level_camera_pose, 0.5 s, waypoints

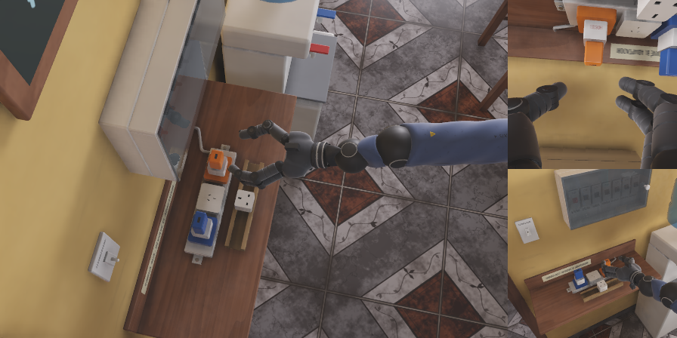R -36 1161 486, -92 35 17, -18 0 -98, 74, tips 0 -49 177, 15 47 178, -15 47 178. Base. Camera 2210, -1 93 36, 100 1 0
R491790371408535517482500402074t500500500i500500500m500500500 B500500500

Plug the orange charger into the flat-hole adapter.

R494788371408535517482500402074m500501500
